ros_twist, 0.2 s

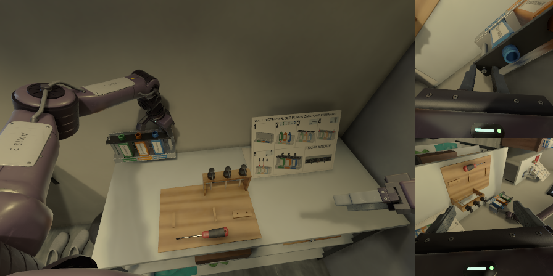R 390 -228 403, -2 75 -66, -37 61 70, 110. L 651 357 211, 19 -8 -98, 37 93 0, 28. Base. Head 16 47. Camera 133 21 810, 65 19 -73, 28 -96 0

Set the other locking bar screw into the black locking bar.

right_twist: {linear: {x: 0.030, y: 0.236, z: -0.071}, angular: {x: 0.40, y: -0.08, z: 0.43}}
right_gripper: {position: 0.110}
left_twist: {linear: {x: 0.000, y: 0.000, z: 0.000}, angular: {x: 0.00, y: 0.00, z: 0.00}}
left_gripper: {position: 0.028}
cmd_vel: {linear: {x: 0.000, y: 0.000}, angular: {z: 0.00}}
head: {pan: 0.00, tilt: 0.00}
